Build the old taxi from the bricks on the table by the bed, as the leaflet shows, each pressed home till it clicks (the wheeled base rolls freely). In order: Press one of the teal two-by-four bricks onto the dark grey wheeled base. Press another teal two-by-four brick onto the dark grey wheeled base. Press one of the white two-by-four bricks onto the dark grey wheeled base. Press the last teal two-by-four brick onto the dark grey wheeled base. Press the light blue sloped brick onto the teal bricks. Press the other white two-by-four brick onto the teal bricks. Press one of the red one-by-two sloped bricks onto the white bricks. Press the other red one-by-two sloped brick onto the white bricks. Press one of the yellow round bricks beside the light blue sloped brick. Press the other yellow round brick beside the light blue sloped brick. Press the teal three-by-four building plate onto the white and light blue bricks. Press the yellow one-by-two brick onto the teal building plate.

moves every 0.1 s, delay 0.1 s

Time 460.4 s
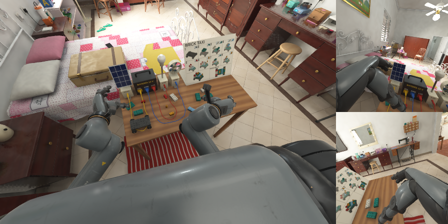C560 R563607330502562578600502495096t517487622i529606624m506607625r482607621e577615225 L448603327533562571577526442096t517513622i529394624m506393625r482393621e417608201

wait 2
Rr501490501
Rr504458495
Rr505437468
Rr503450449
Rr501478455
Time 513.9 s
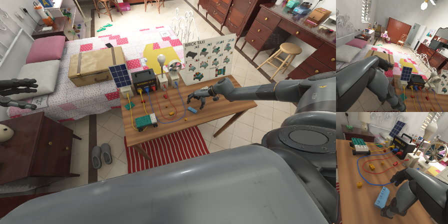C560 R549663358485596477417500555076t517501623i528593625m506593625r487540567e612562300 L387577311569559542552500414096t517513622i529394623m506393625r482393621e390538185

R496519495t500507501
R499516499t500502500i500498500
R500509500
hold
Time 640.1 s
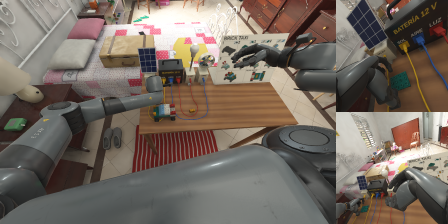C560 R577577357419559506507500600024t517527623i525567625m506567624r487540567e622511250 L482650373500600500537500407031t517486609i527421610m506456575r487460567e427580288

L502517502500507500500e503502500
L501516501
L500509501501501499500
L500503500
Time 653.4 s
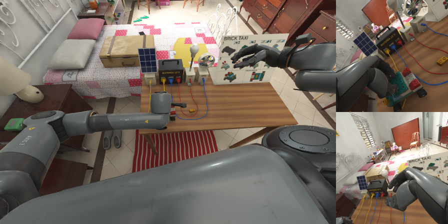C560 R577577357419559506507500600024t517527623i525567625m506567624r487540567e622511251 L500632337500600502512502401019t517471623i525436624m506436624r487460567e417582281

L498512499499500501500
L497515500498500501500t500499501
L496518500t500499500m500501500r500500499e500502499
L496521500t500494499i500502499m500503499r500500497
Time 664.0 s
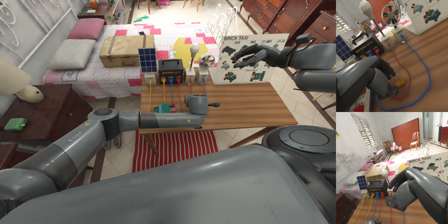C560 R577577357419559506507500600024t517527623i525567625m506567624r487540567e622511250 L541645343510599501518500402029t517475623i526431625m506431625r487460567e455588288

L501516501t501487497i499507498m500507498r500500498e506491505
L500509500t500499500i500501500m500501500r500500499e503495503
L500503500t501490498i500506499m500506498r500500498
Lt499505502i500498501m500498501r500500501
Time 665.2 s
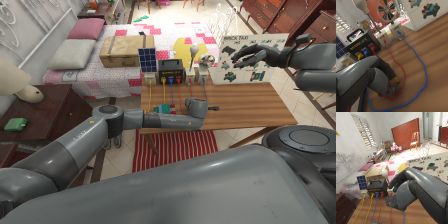C560 R577577357419559506507500600024t517527623i525567625m506567624r487540567e622511251 L543651343511599502518500402011t517466623i525438625m506439624r487460566e457585289

Li499515494r500500497
Lt504471487i499516494m500515493r500500497
Li499517494r500500497
Lr500500497
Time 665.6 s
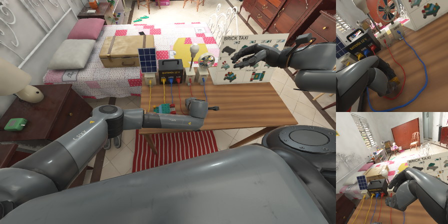C560 R577577357419559506507500600024t517527623i525567625m506567624r487540567e622511251 L543652343511599502518500402010t517465623i525438624m506439624r487460562e457585289

hold
L500498500r500499497
L500486500
L498473500500502499500
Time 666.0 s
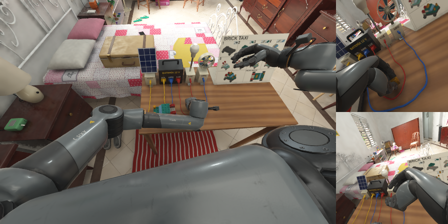C560 R577577357419559506507500600024t517527623i525567625m506567624r487540567e622511251 L543651343511599502518500402010t517465623i525438624m506439624r487459558e457585290

L493469501500511493500r500499499
L488472501500520487500e451489506
L485480501499524484500
L484486500498526483500
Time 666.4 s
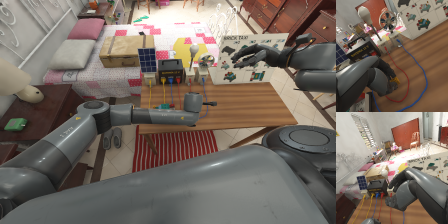C560 R577577357419558506507500600024t517527623i525567625m506567624r487540567e622511251 L540638343523597499498499400010t517465623i525438624m506439624r487458557e439580291

L483489500497527483500
L483489501496526484500
L484489502496522488500e474468504
L485490502496518492500e485460510
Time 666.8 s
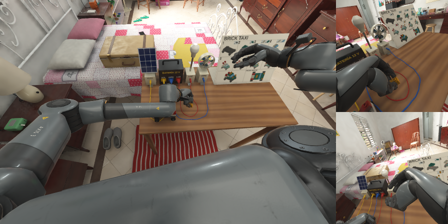C560 R577577357419559506507500600024t517527623i525567625m506567624r487540567e622511251 L534633343541589482460500408010t517465623i525438624m506439624r487458557e423572290

L486492501496516493500e494449514
L484492502498515495500e501444514
L480490503501514499500e499457507
L478489500503516502500e493487499
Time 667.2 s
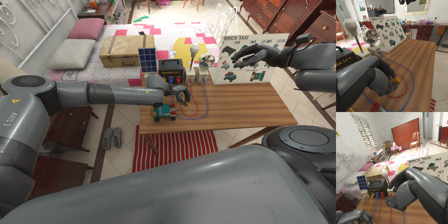C560 R577577357419559506507500600024t517527623i525567625m506567624r487540567e622511250 L528629343543585470441501419010t517465623i525438624m506439624r487458557e422556294

L478490496504518504500
L476491494508522506500
L473492493512525507500
L474493491514527507500
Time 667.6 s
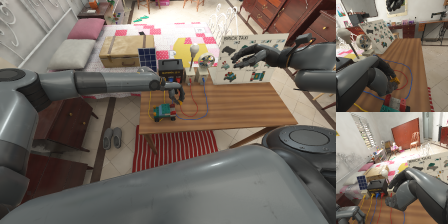C560 R577577357419559506507500600024t517527623i525567625m506567624r487540567e622511251 L517625341527591468419503441010t517465623i525438624m506439624r487458557e416554292

L475495491515527506500
L476497492515526505500
L478500492514524504500e490497494
L484509493510518503500
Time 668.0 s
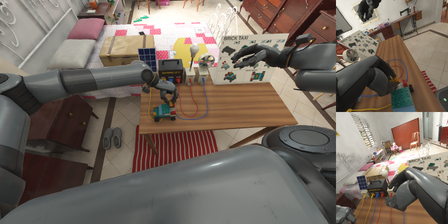C560 R577577357419559506507500600024t517527623i525567625m506567624r487540567e622511251 L505623338508598482403504478010t517465623i525438624m506439624r487458557e411553288

L490516496505511502500
L496513498502505501500
hold
L500501500
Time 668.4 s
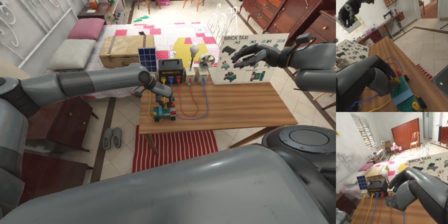C560 R577577357419559506507500600024t517527623i525567625m506567624r487540567e622511250 L501628336504599489400503492010t517465623i525438624m506439624r487458557e410555288

hold
hold
hold
L500504501500500499500
L500507502499501498500
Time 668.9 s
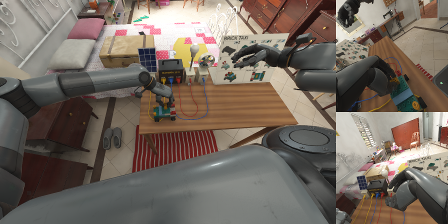C560 R577577357419559506507500600024t517527623i525567625m506567624r487540567e622511250 L501628337504599489400503492010t517465623i525438624m506439624r487458557e410556288

L500505501
L500501500
hold
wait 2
L500502500
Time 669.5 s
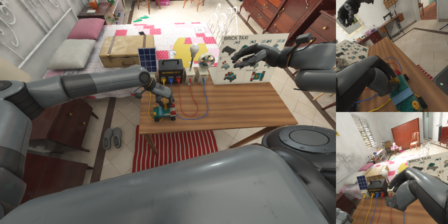C560 R577577357419559506507500600024t517527623i525567625m506567624r487540567e622511251 L501630337505599488400505493010t517465623i525438624m506439624r487458557e411557288

L499504500
L499504499
L500502499
L500502499500500499500
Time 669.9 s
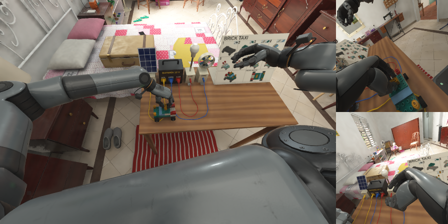C560 R577577357419559506507500600024t517527623i525567625m506567624r487540567e622511250 L501631337506599488400505493010t517465623i525438624m506439624r487458557e411558288

L499504499500500498500
L498506499500500497500
L498509499
L499511498499500499500
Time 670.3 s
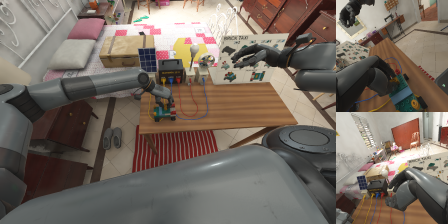C560 R577577357419559506507500600024t517527623i525567625m506567624r487540567e622511251 L501631337509599489401509493010t517465623i525439624m506439623r487458557e410560287

L499512498
L499509499
L498510498
hold
